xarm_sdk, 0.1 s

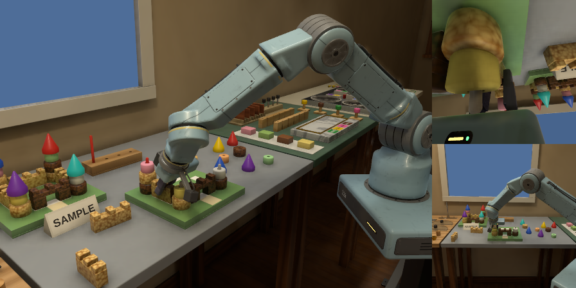R 708 104 50, 37 -33 -87, 66 75 0, 20. Camera 609 892 439, -4 -94 -33, -100 4 1
arm.set_servo_cartesian([707.5, 103.9, 50.4, -179.9, 29.8, 138.7])
arm.set_gripper_position(240)

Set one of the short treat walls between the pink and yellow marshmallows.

arm.set_servo_cartesian([708.5, 103.9, 50.4, -179.8, 29.9, 138.8])
arm.set_gripper_position(363)
